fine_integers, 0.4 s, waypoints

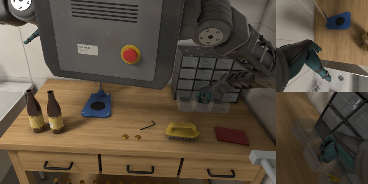R 506 -395 938, 1 0 -100, 76 65 0, 23, tips 15 28 124, 24 66 125, 6 66 125, -10 40 65. L 379 494 1226, -31 49 -82, -63 54 56, 96, tips 15 12 123, 21 -106 124, 4 -106 125, -13 -107 122. Base. Camera -546 -141 1620, 84 10 -53, 16 -99 6
50568,-39539,93829,13201,28419,-22,2342,1531,2758,12426,2399,6590,12523,589,6611,12541,-1011,4049,6546,37888,49385,122643,11483,-26690,-9125,9600,1502,1196,12309,2111,-10566,12423,398,-10620,12530,-1255,-10691,12154,0,0,0

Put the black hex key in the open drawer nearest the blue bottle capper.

50232,-39539,98575,13201,28420,-22,2329,1529,2770,12426,2397,6597,12521,589,6601,12543,-1014,4079,6517,37912,49369,122648,11483,-26689,-9125,9600,1501,1195,12310,2112,-10564,12424,399,-10617,12530,-1257,-10692,12153,4,-5,3
